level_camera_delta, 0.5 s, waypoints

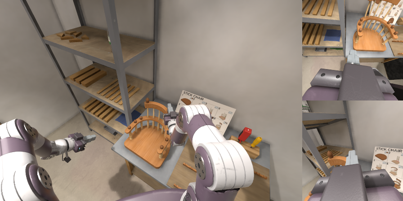R 113 597 583, -9 -4 100, 100 0 9, 0. L -338 701 427, 53 57 63, 75 3 -66, 0. Base. Camera 1774, 0 68 73, 100 0 0

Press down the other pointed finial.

R500490501497500500500 L501500502500500500500 B500500500
